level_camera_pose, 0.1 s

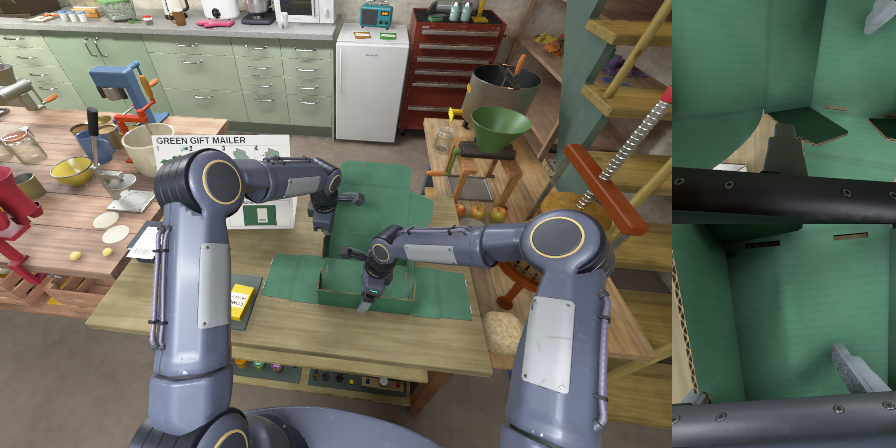R 75 724 430, -20 98 5, 14 -2 99, 98. L -26 639 580, 3 99 16, -14 16 -98, 0. Base. Head 11 47. Camera 740, 0 73 69, 100 0 0
R519681358480598505514498599098 L494660395503599516486516402000 B500500500 E500500

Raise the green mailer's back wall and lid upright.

R519683357479598502514500599097 L492661387502599512486512402000
